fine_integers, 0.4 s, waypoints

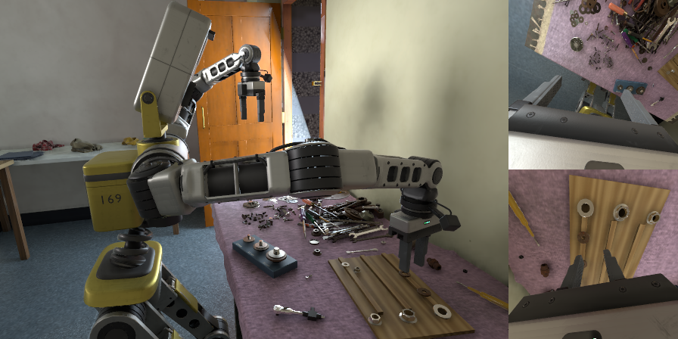R 578 -281 84, 0 0 -100, -97 -25 0, 37. L 340 271 373, 0 0 -100, 31 -95 0, 110. Base. Camera 119 -818 472, 19 95 -25, 98 -21 -4
57785,-28149,8355,-24808,19265,58,3745,33956,27084,37284,-31022,-4890,59,11000,0,0,0

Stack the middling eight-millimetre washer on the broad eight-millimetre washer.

60054,-30000,4958,-24731,19375,-67,3745,33975,27077,37267,-31022,-4889,73,11000,-23,1,-2
